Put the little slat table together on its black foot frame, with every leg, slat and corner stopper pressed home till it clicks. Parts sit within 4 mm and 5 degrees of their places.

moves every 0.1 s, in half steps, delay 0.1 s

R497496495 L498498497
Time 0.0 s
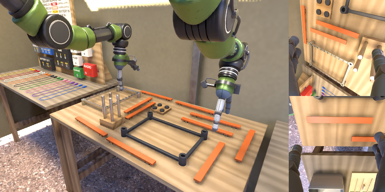C522 R573583405500600500553500585126t500425646i512574647m488574647e535497354 L483570489525588541454548425126t500575645i512426647m488426647e432507406

R498496504503510498500 L488492503499494494500
R499494519511526496500 L470484512496484486500
R498490540525550495500 L444472530491466473500
R498486561535574493500 L417458543484452461500
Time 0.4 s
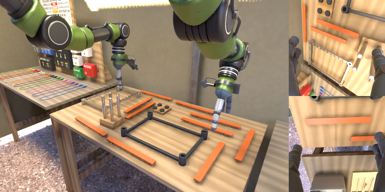C522 R573582408502600504562495579126t500425646i512574647m488574647e534498352 L480568491527587541462549422126t500575645i512426647m488426647e429508406

R493470568545592497500 L394448556477438448500
R488448567552602502500 L380440564473432442500
R479424551559604510500 L371436569470428436500
R469402534564604519500 L368434571467428434500
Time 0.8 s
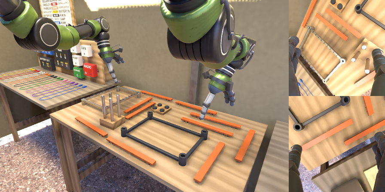C522 R572576420511596526591480535126t500425646i512574647m488574647e529509342 L464560501538583541505542410126t500575645i512426647m488426647e416509410

R461384520568600526500 L366432572463426431500
R456372512571598531500 L364430573460428431500
R456370507572590537500 L368432571457430433500
R456372507571582540500 L373434568458436434500
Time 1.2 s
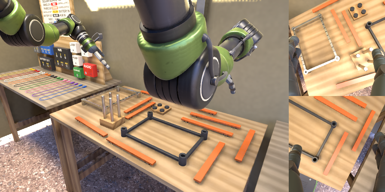C522 R566558423520584551597491477126t500425646i512574647m488574647e518523325 L443550513550576542552512415126t500575645i512426647m488426647e401505418

R464390505563568538500 L391444558461446444500
R471412503551552533500 L414456547470458455500
R482440501536534523500 L444470530479472471500
L471482514488484484500
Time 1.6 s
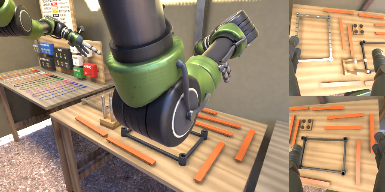C522 R561543425525571566584519449126t500425646i512574647m488574647e509528314 L428542521559569542571481432126t500575645i512426647m488426647e391498424

hold
hold
hold
R500498496
